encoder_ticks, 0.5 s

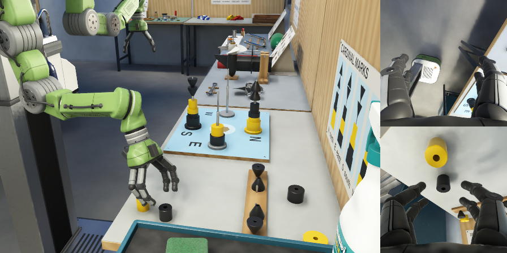R joints 17 -9 16 93 148 89 77, 493 -349 69, 37 -21 -91, 50 87 0, 65, tips 18 -40 146, 18 41 147, -18 41 147, -18 -40 146. L joints 81 -12 80 46 117 152 -131, 145 622 257, 0 0 -100, 97 23 0, 126, tips 18 74 147, 18 -74 147, -18 -74 147, -18 74 147. Torso joints 804. Base. Camera 715 -1093 598, -16 90 -40, 98 17 -1
2244,1942,2233,3102,3733,3066,2922,65,18,-40,146,18,41,147,-18,41,147,-18,-40,146,2975,1916,2955,2575,3377,3775,553,126,18,74,147,18,-74,147,-18,-74,147,-18,74,147,804,0,0,2048

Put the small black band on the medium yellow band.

2246,1973,2183,3034,3774,2953,2972,53,18,-35,147,18,36,147,-18,36,147,-18,-35,146,2975,1916,2954,2575,3377,3775,553,126,18,74,147,18,-74,147,-18,-74,147,-18,74,147,804,0,0,2048
